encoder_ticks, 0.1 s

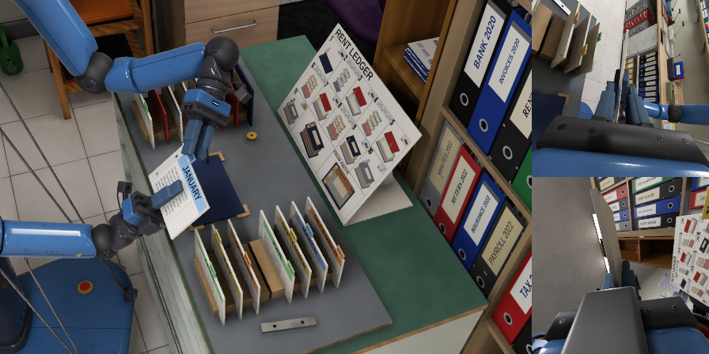R joints -16 -18 86 4 62 88, 442 -129 217, 76 15 64, 61 18 -77, 9. L joints -11 19 99 65 -107 165, 469 -60 258, -24 -83 -50, -70 -21 69, 22. Torso joints 803. Base. Camera 552 -1041 1309, 5 66 -75, 100 -2 5
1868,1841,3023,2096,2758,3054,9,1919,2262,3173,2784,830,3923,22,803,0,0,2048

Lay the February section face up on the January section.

1767,1829,3051,2207,2665,2928,0,1978,2226,3215,2744,817,3827,22,803,0,0,2048
